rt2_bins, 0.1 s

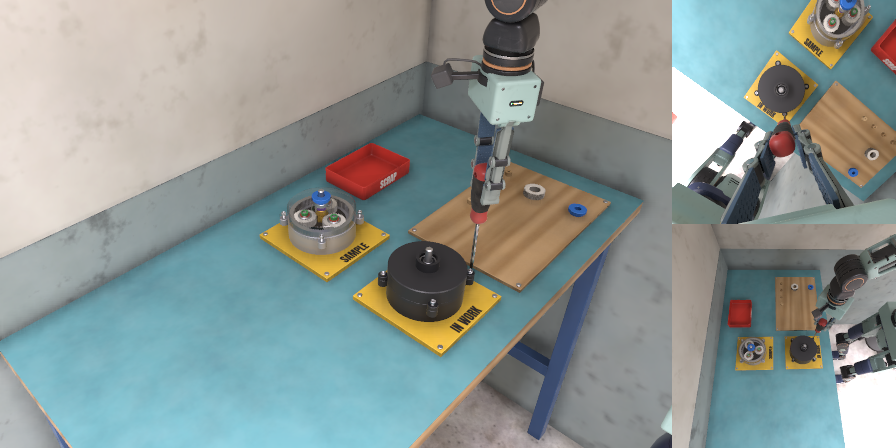R 441 37 1100, 0 0 -100, 80 -60 0, 32. Base. Camera 83 720 1583, 56 -57 -60, -72 -70 -1

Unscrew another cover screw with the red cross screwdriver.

0 129 128 128 129 127 84 255 128 128 128
